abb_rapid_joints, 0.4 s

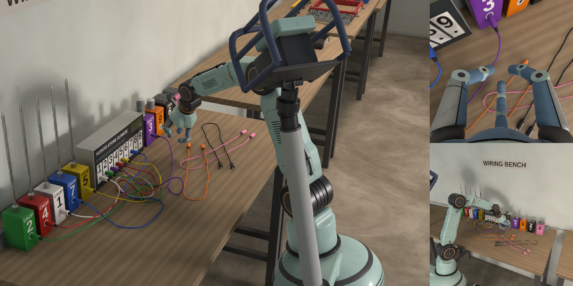R joints 24 6 103 -6 32 128, 505 -243 84, 38 -30 -87, -80 -58 -14, 29, tips 0 -23 146, 19 11 147, -19 11 146. Torso joints 80. Base. Camera -301 1491 1005, 32 -84 -45, -93 -37 3
MoveAbsJ [23.7,5.7,102.7,-5.7,31.8,128.3], vmax, fine, tool0;
g_MoveTo 28.9;
Set_thumb [0.0,-22.5,146.3];
Set_index [19.3,11.3,146.5];
Set_middle [-19.4,11.2,146.1];
Set_torso [80.4];
Set_base [0.0,0.0,0.0];

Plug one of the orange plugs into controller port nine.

MoveAbsJ [28.6,11.6,100.0,-13.7,33.0,145.1], vmax, fine, tool0;
g_MoveTo 29.4;
Set_thumb [0.0,-22.8,146.4];
Set_index [19.6,11.9,145.9];
Set_middle [-19.9,11.4,146.2];
Set_base [0.1,0.0,0.0];
